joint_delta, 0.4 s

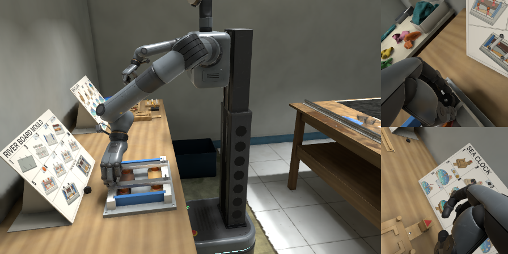R joints -34 88 24 118 101 -46 -22, 459 -421 214, 0 1 -100, 83 55 1, 11, tips 17 27 108, 26 65 109, 6 44 75, -13 40 66. L joints 64 88 -96 94 -125 63 -64, 481 500 82, 1 0 -100, -23 -97 0, 22, tips 17 -25 124, 25 -64 126, 6 -62 124, -14 -42 56. Torso joints 723. Base. Camera 318 1348 590, -13 -92 -36, -99 14 -2

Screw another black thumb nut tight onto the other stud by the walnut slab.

R500500501500500500500501t500500500i501501500m500500500r500500500 L500500500500500499499523t499510500i501488499m500484500r500501505 B500500500
